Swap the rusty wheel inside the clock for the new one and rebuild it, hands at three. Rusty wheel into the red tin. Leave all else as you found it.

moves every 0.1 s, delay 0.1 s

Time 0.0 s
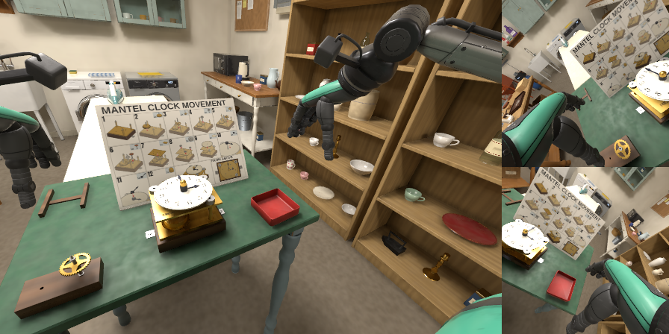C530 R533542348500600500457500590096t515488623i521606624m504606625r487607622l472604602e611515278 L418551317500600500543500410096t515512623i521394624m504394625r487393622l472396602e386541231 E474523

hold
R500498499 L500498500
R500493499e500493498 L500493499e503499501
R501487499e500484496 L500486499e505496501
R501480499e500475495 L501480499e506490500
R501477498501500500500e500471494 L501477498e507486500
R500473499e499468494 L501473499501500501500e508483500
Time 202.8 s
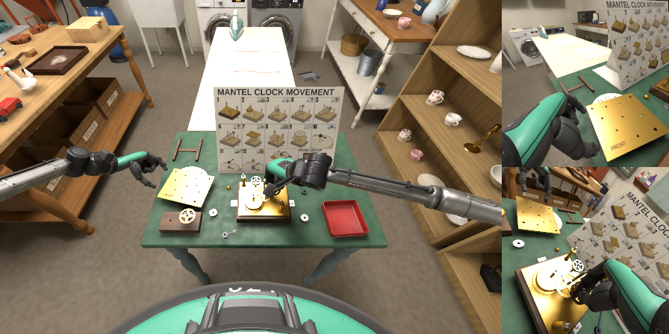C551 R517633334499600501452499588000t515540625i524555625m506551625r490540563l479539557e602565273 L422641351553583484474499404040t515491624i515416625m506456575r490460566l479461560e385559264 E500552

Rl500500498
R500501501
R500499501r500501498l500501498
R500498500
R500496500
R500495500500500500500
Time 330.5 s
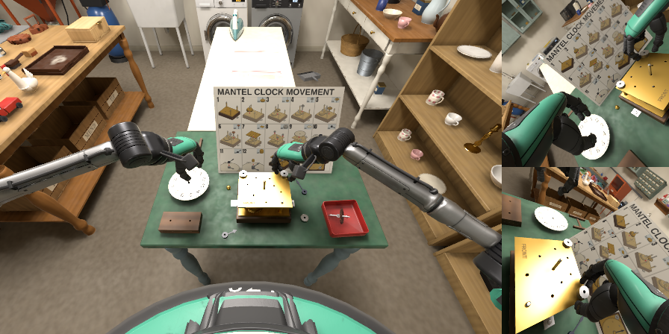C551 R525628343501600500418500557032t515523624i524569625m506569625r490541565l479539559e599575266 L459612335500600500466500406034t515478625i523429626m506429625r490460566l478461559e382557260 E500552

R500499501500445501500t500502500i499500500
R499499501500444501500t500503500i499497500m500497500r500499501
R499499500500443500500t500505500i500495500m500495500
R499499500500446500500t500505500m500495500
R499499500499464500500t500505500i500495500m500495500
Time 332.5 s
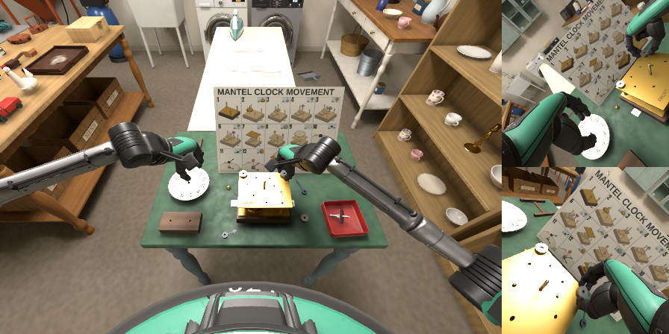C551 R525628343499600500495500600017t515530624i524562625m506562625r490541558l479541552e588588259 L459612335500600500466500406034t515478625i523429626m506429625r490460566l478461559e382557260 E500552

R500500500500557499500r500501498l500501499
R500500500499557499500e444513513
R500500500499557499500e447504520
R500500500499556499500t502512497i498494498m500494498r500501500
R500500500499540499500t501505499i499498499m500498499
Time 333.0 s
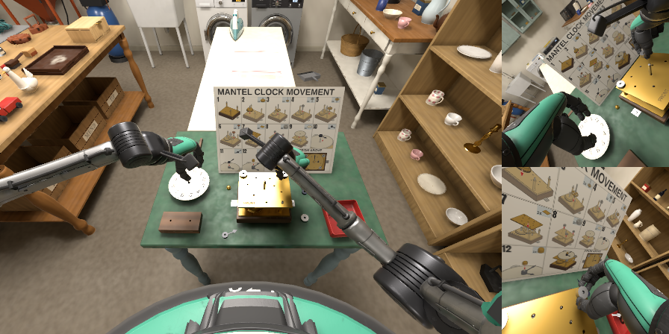C551 R525628344499600501580500560017t515529624i524561625m506562625r490542556l478542551e562594265 L460612335500600500466500406034t515478625i523429626m506429625r490460566l478461559e382557260 E500552

Rt501500500i500501500m500501500r500500501
R501500500500487499500t500499500i501502500m500501500r500499500
R501500500500460499500t501498500i501502500m500502500e542500490
R501500499500444499500t500498500i500503500m500502500
R501500499500440500500t500496500i500505500m500505500l500500501
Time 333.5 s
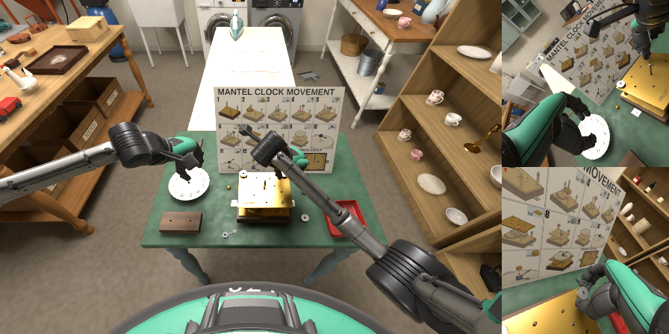C551 R525628344500600500560500580023t515526624i525564625m506564625r490541556l478542551e570593263 L460612335500600500466500406034t515478625i523429626m506429625r490460566l478461559e382557260 E500552

R501500499500439500500t499496500i499505500m500505500r500498503l500499501e560483488
R500500499500438500500t499496500r500499506l501498505
R499500499500438500500r500500505l500499503
R500500500500439501500r500500503l500499503
R501499500500442501500r500500502l500500502
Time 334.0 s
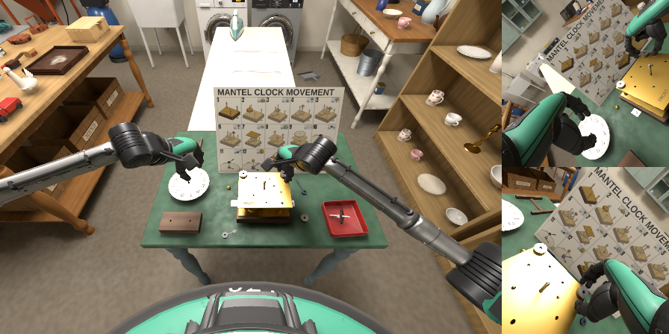C551 R525629343501600500450501587031t515523624i524569625m506569625r491540562l478540555e595582261 L459612335500600500466500406034t515478625i523429626m506429625r490460566l478461559e382557260 E500552

R501499501501445501500
R500499501501446501500r500500502e507477523
R500499501500447501500t500502500r500500502l500500502
R501499501499446501500t500504500i500497500m500496500r499500503l501499503
R499499500499443501500t500505500i500496500m500495500
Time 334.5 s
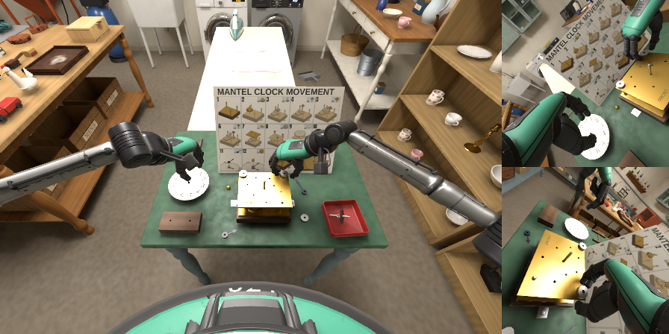C551 R526628343501600501402501521030t515524624i524569625m506569625r490540565l478539558e596572273 L459612334500600500466500406034t515478625i523429626m506429625r490460566l478461559e382557260 E500552

R499499500500447501500t500505500i500496500m500495500
R499499500500467501500t500505500i500496500m500495500
R499499500t500504500i500496500m500495500
R500499499499498500500t500499500i500496500m500501500
Rt500504499i500499500m500499499
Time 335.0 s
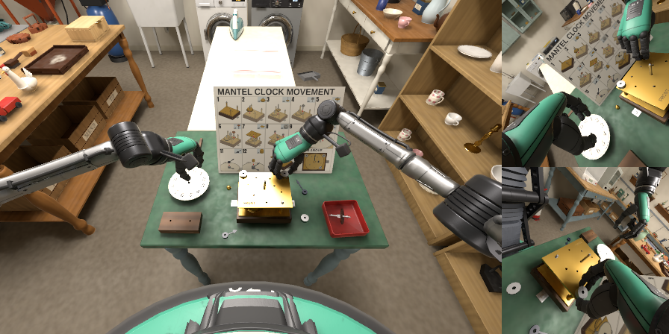C551 R525628343499600501404500472020t515528625i524563625m506563626r490540566l479539560e588570281 L459612334500600500466500406034t515478625i523429626m506429625r490460566l478461559e382557260 E500552

Rt501510497i499498499m500496498r500500498l500501498
Rt501513497i499497499m500493498r500500497l501500497
Rt501510498m500494498
Rt501510498i500496499r500500497l501500497
Rr500500497
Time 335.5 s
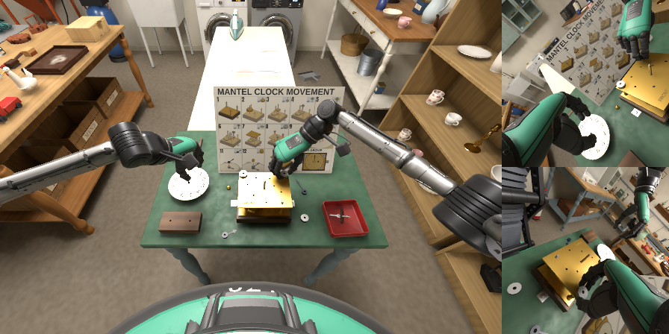C551 R525628343499600500404500472019t515529624i524563625m506563626r490540563l479539556e587570281 L459612334500600500466500406034t515478625i523429626m506429625r490460566l478461559e382557260 E500552

R500500500500516500500l500500498
R500500500500539500500r500500497l500500498
R500500499500553500500
R500500499500555501500t502512497i499495499m500494498r500501497l500501498
R500500499500553501500t502513496i499494498m500493497l500501498e518507472
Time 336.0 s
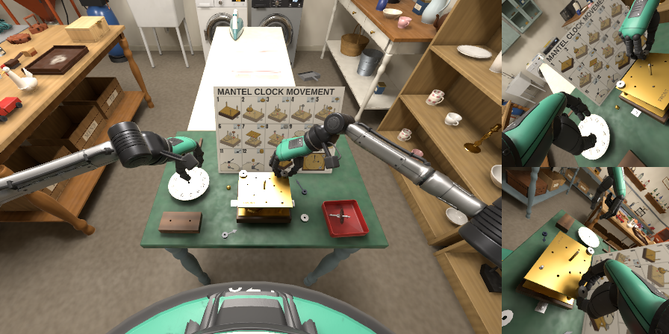C551 R525628344500600500409500542018t514530624i524563625m507563625r490540559l479540553e598572271 L459612335500600500466500406034t515478625i523429626m506429625r490460566l478461559e382557260 E500552

R500500500500553500500t503514496r500501498
R499500500500553500500t503513496m499492497r500501498l500501499
R499500500500556500500l500501499
R500500500501559500500r500501499
R500500500501561500500
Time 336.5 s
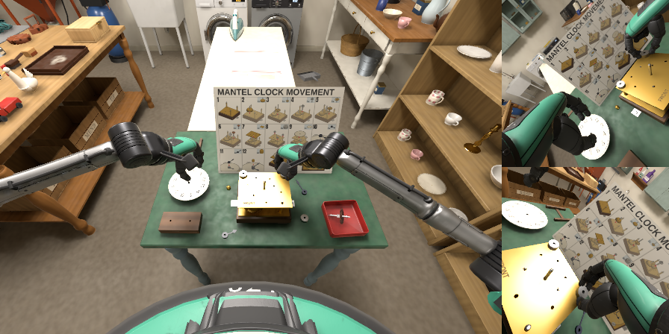C551 R525628343499600500473500596017t515530624i524563625m506562625r490541557l478541551e595582262 L459612335500600500466500406034t515478625i523429626m506429625r490460566l478461559e382557260 E500552

R500500501500561500500
R500500501499561499500r500502499
R500500501499562499500
R500500500499562499500
R500500500499556499500t507514496l500501500e443502517
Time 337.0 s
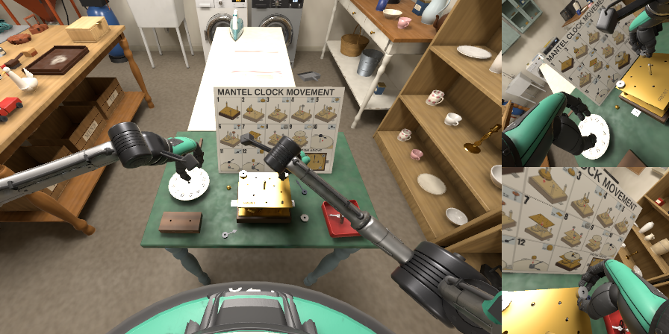C551 R525628344498600501571501571017t511530624i524561625m506562625r490543556l478541551e568593264 L459612335500600500466500406034t515478625i523429626m506429625r490460566l478461559e382557260 E500552

R500500499499535499500
R499499500499514499500t511514497i498495499m500495498
R500499500499503499500
hold
R499500501t512513496
Rt506506499i499497499m500498499
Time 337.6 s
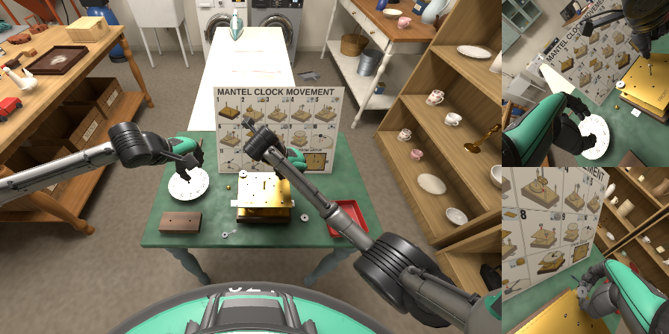C551 R525628343499600501589500546015t510531624i524563625m506561625r490543556l478542551e559593267 L459612335500600500466500406034t515478625i523429626m506429625r490460566l478461559e382557260 E500552

Rt499500500i500499500m500501500
Rt500499500i500501500
Rt501498500i500502500m500502500
Rt502498500i500503500m500502500
Rt502497500i500504500m500503500
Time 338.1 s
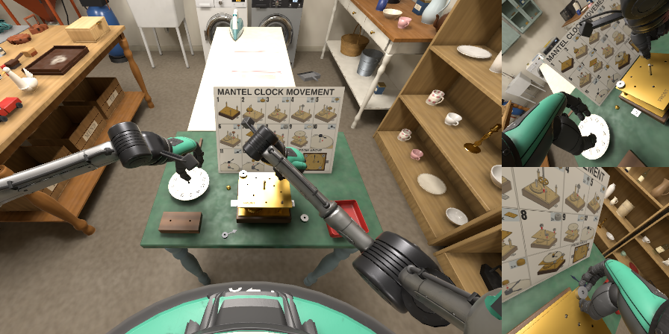C551 R525628343499600501589500546020t509528624i524564625m506563625r490543556l478542551e558592267 L459612335500600500466500406034t515478625i523429626m506429625r490460566l478461559e382557260 E500552

Rt504493500i500507500m500509500r500499502l500500502
Rt505493500m500507500r500498506l501498505
Rt504496500r500498504l501496505
Rr500498507l501498505
R500494500m500501500l500500503
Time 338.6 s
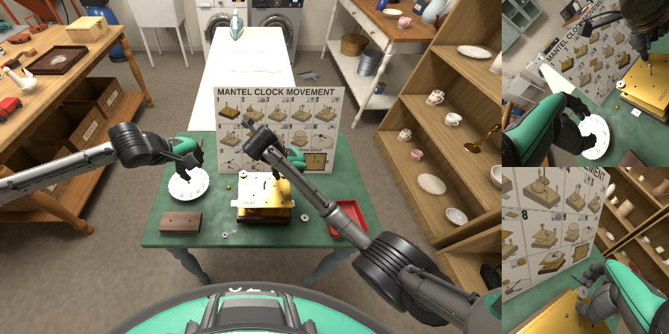C551 R525628343500600501589500546034t514522624i524571625m506571625r490541560l479539556e558592268 L459612334500600500466500406034t515478625i523429626m506429625r490460566l478461559e382557260 E500552

R500486500r500499505l500500503
R500481500t501500501
R500482499
R500488499
R500494500
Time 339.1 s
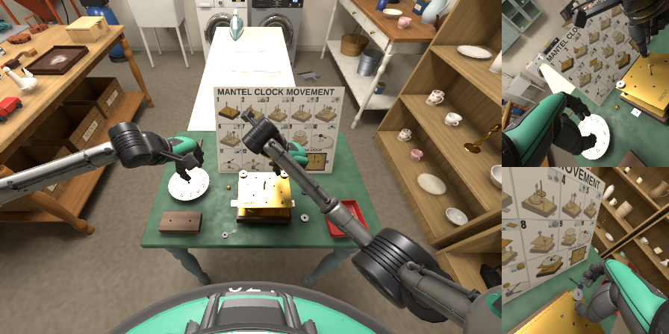C551 R525621343499600501589500546035t515522625i524571625m506572625r490540566l478539559e558591269 L459612335500600500466500406034t515478625i523429626m506429625r490460566l478461559e382557260 E500552

hold
hold
R502500497500499500500
R509499485500495500500t500499500i500501500m500501500
R518499471500490500500
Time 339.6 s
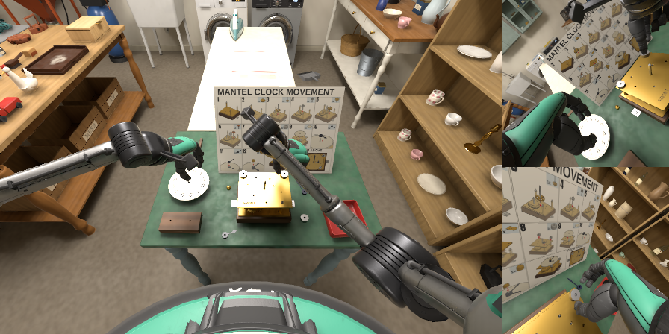C551 R527620341499600501588500548035t515522625i524571625m506572625r490540566l478539559e561592267 L460612334500600500466500406034t515478625i523429626m506429625r490460566l478461559e382557260 E500552

R526502458500486500500
R529507453500484500500
R527519456500486499500
R521532465500488499500
R513541477499492500500e527496469
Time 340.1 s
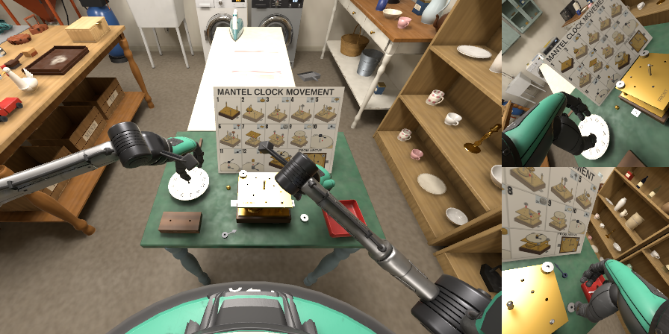C551 R539628321500600501574499567036t515521625i524572625m506572625r490540566l478539559e582595247 L459612335500600500466500406034t515478625i523429626m506429625r490460566l478461559e382557260 E500552

R507543487499496500500e516497480
R504535495500499500500
R502525498
R501512500
R500504500
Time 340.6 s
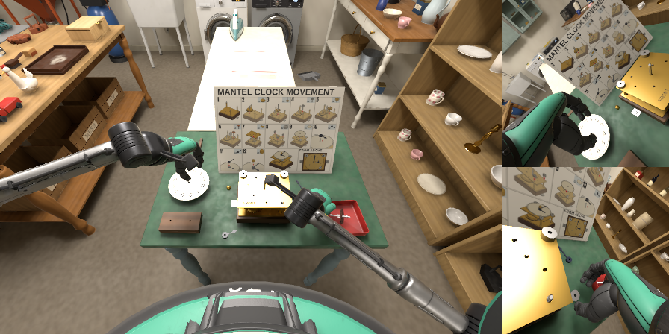C551 R541643317500600501571500570036t515521625i524572625m506572625r490540566l478539559e586595240 L459612334500600500466500406034t515478625i523429626m506429625r490460566l478461559e382557260 E500552

R500500500500500500500
hold
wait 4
R502507500
R503515501
R502516500
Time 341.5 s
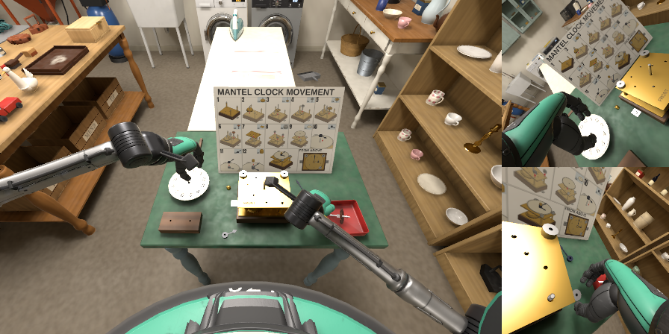C551 R542646317500600501571500570036t515521625i524572625m506572625r490540566l478539559e586595240 L459612335500600500466500406034t515478625i523429626m506429625r490460566l478461559e382557260 E500552

R500513500
R500510500
R500510500
R500506500
hold
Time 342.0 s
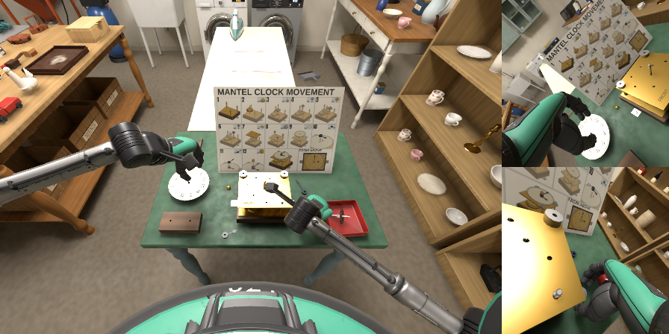C551 R542651317500600500571500570036t515521625i524572625m506572625r490540566l478539559e585595239 L459612335500600500466500406034t515478625i523429626m506429625r490460566l478461559e382557260 E500552

hold
Rt500504500i500497500m500498500
Rt500506500i500495500m500495500
Rt500506500
Rt500506500i500495500m500495500
Rt500505500i500495500m500495500
Rt500505500i500495500m500495500
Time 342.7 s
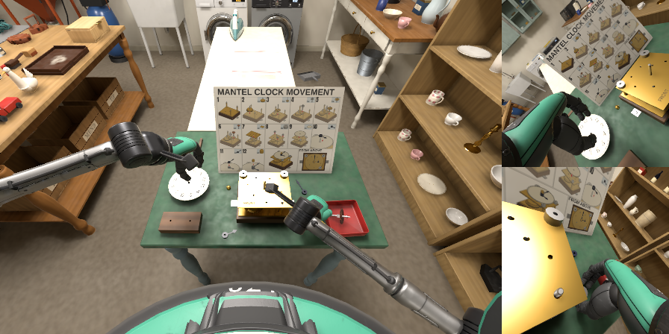C551 R542651317500600501571500570023t515528625i524566625m506567625r490540566l478539559e585595239 L459612335500600500466500406034t515478625i523429626m506429625r490460566l478461559e382557260 E500552

Rt500503500i500495500m500495500
Rt500502499i500499500m501500500
Rt501508498i499497499m500498499r500500499
Rt501514496i499495498m500496498r500500497l501500498
Rt502516495i499493497m499494497
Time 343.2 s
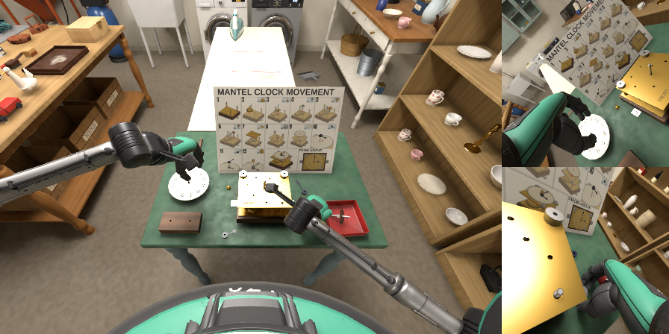C551 R542651317500600501571500570018t515531624i524564626m506564625r491540564l479539558e585595239 L459612335500600500466500406034t515478625i523429626m506429625r490460566l478461559e382557260 E500552

Rr500500497l501501497
Ri498491498m500493498r500500497
Rl501500498
Rt501513496m500493498r500500497l500500498
hold
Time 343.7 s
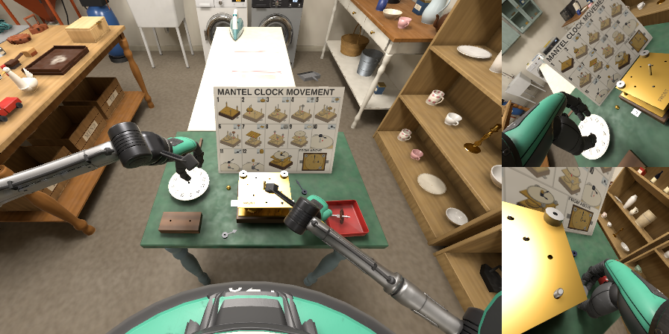C551 R542651317500600501571500570017t515531624i524564626m506563625r491540561l479539555e585595239 L459612335500600500466500406034t515478625i523429626m506429625r490460566l478461559e382557260 E500552

R499496500500499500500r499500497l500500498
R499488500500496500500
R498477500500487500500r500501498l500501498
R496468500500473500500e531482503
R495462500500463500500e541473505
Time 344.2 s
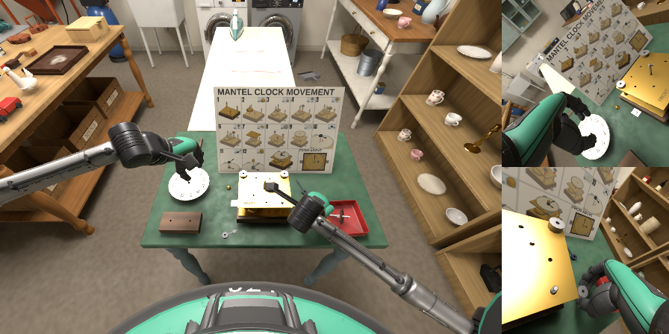C551 R541643317500600500557500582017t515531624i524564626m506563625r490540558l479540552e591592239 L460612334500600500466500406034t515478625i523429626m506429625r490460566l478461559e382557260 E500552

R494460500500458500500t500514496r499501499l500501499e544467506
R493460501500457500500e541464507
R493460501500457500500e538461509
R493465501500457500500r500502499l500501499e534460509
R493477500500457500500e528462508
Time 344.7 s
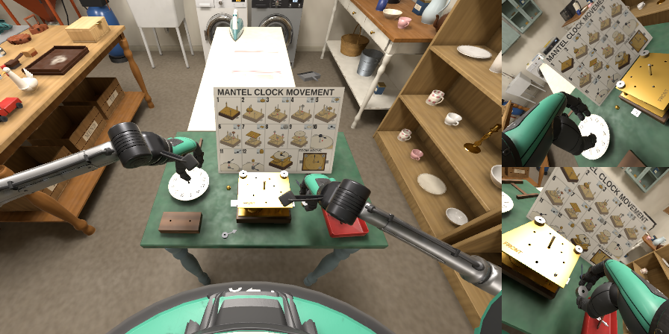C551 R538624318500600500487500599017t514531624i524564626m506563625r490542557l478542551e611574243 L459612335500600500466500406034t515478625i523429626m506429625r490460566l478461559e382557260 E500552

R492488500500457501500
R493495501500457501500
R494498502500457501500
R493499502500457501500
R493498502500457501500
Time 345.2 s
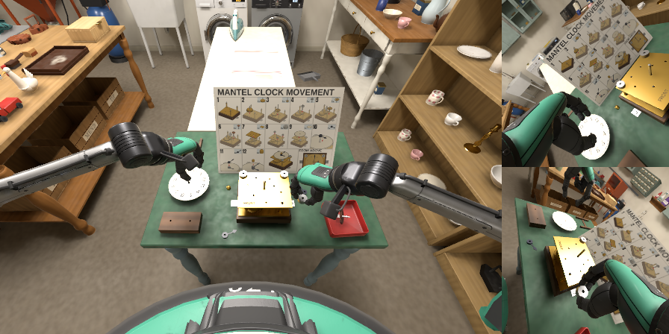C551 R534621318501600500423500564017t514531624i524564626m506563625r490543556l478542551e617563249 L459612335500600500466500406034t515478625i523429626m506429625r490460566l478461559e382557260 E500552

R493498502500457501500
R493498501500457501500
R492499501500457501500
R492499501500457500500
R492499502500457500500
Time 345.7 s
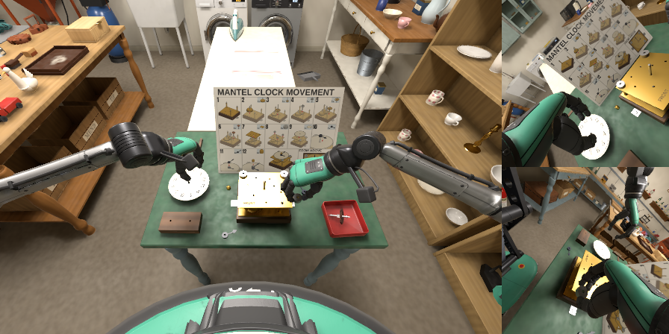C551 R530621319500600501400500494017t514531624i524564626m506563625r490543556l478542551e610566261 L459612335500600500466500406034t515478625i523429626m506429625r490460566l478461559e382557260 E500552

R493498502500457500500
R493499501500458500500
R493499501500458499500
R493499501500457499500
R493499501500457499500
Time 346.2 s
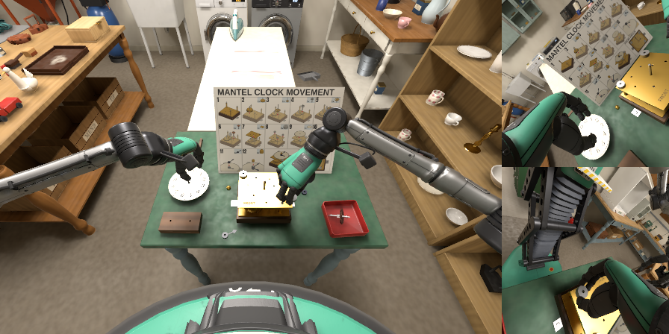C551 R527621319499600501431500428017t514531624i524564626m506563625r490543556l478542551e595568277 L459612335500600500466500406034t515478625i523429626m506429625r490460566l478461559e382557260 E500552

R493499501500458499500
R492499501501458499500e471487528
R492499501501457499500e475475530
R493499501501457499500e477465531
R494499501500458499500e476463528
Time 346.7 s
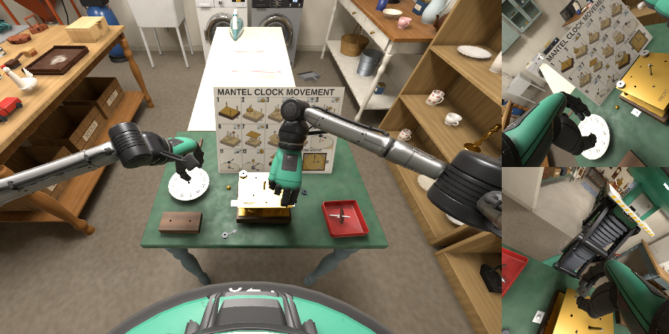C551 R523620319499600501499501400017t514531624i524564626m506563625r490543556l478542551e581559291 L459612334500600500466500406034t515478625i523429626m506429625r490460566l478461559e382557260 E500552

R495503501500464499500e477471521
R496510500500475499500e481487511
R497512500500486500500
R499507500500494500500
hold
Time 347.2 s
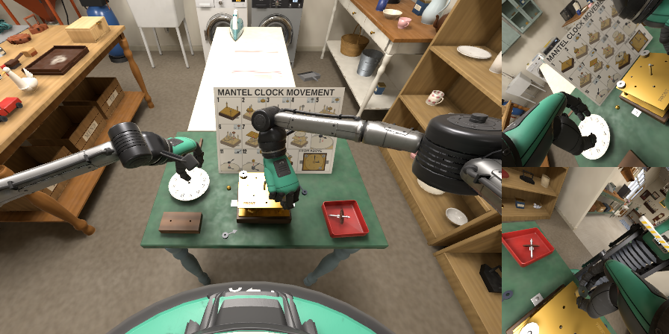C551 R521624320500600500538500407017t514531624i524564626m506563625r490543556l478542551e573553297 L459612335500600500466500406034t515478625i523429626m506429625r490460566l478461559e382557260 E500552

hold
hold
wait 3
R500502500
R501504500
R501506500
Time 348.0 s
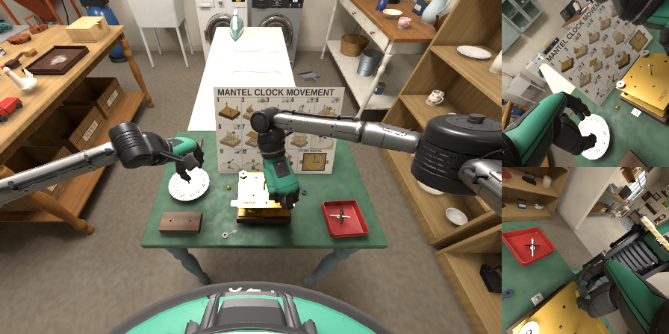C551 R522625320500600500538500407017t514531624i524564626m506563625r490543556l478542551e573553297 L459612335500600500466500406034t515478625i523429626m506429625r490460566l478461559e382557260 E500552

R501506500
R500506499
R499506499
hold
R500501500
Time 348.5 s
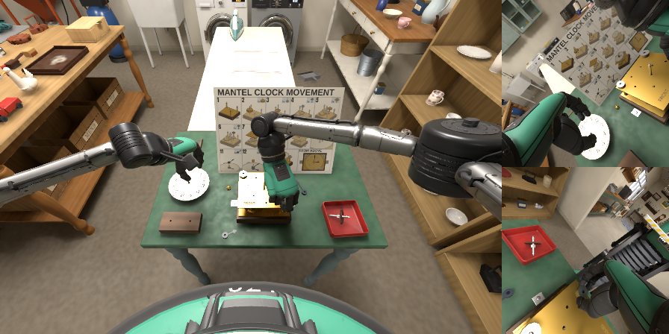C551 R522628320500600501538501407017t514531624i524563626m506563625r490543556l478542551e573555297 L459612335500600500466500406034t515478625i523429626m506429625r490460566l478461559e382557260 E500552

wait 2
R500500499
R501501499500504500500
R501501499500522501500
R501501499500542501500
R501501499500553501500e532507486
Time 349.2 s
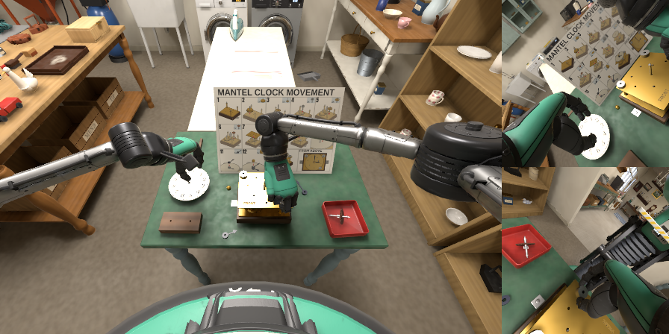C551 R522628320500600501501501400017t514530624i524563626m506562625r490543556l478542551e577556295 L460612334500600500466500406034t515478625i523429626m506429625r490460566l478461559e382557260 E500552

R501500499500556500500t503514496i499492497
R500500499500557501500
R500500499499557501500e542503473
R500500499499557501500
R500500499500557501500
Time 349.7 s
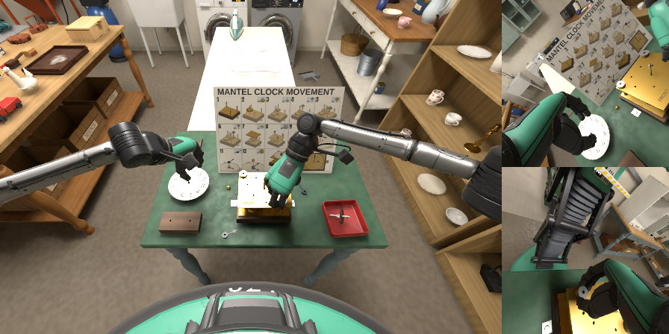C551 R522628320501600500423501436017t514530624i524562625m506562625r490543556l478542551e596558283 L459612335500600500466500406034t515478625i523429626m506429625r490460566l478461559e382557260 E500552

R501500499500557501500
R501500499500556501500e533492469
R500501499500554501500e526495471
R500500499500551501500e519506470
R500500499500549501500e511521467
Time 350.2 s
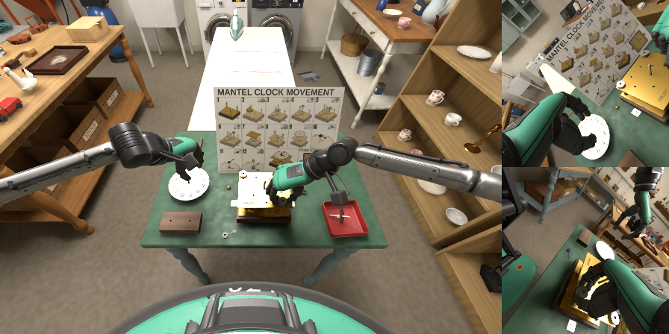C551 R522628320501600500403501524017t514530624i524562625m506562625r490543556l478542551e611557268 L459612335500600500466500406034t515478625i523429626m506429625r490460566l478461559e382557260 E500552

R499501499501549501500e502533465
R500500499501551500500e494539467
R500500500501554500500
R500501501501556500500t504514496m500494497
R500500501501557501500
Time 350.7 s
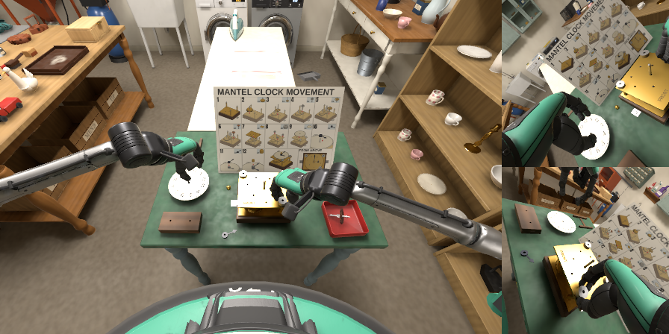C551 R522628320500600500458500591017t514530624i524563625m506562625r490543556l478542551e607574255 L459612335500600500466500406034t515478625i523429626m506429625r490460566l478461559e382557260 E500552

R501500501501558501500
R501500501500558500500
R501500501500558499500
R500500501500557499500e440529507
R500500500500548499500t501508498i499496499m500498499
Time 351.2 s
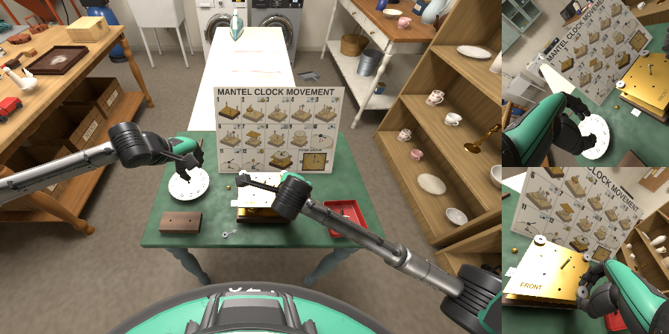C551 R522628320499600501553500585017t515530624i524562625m506562624r490543556l478542551e582593254 L459612335500600500466500406034t515478625i523429626m506429625r490460566l478461559e382557260 E500552

R501500500500528499500t500501500i500499500m500499500
R501500501500500499500t500499500i500501500m500501500
R501500501500469499500t501498500i500502500m500501500
R501500501500448499500t501498500i500503500m500502500e556476496
R501500500500439499500t500498500i500504500m500503500
